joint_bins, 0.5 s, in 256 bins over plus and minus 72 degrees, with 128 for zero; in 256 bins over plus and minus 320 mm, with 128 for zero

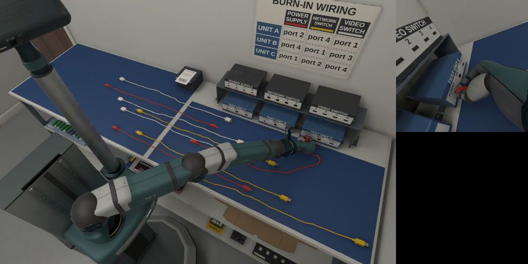R joints -55 84 32 2 86, 544 744 892, -10 90 -42, 97 0 -23, 0, tips 7 39 123, 17 57 127, 7 45 63. Torso joints 632. Base. Camera 542 -29 1819, -39 49 -78, 85 52 -10

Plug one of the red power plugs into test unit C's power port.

128 129 127 129 127 0 128 128 128 128 128 128 128 128 128 128 128 128 128
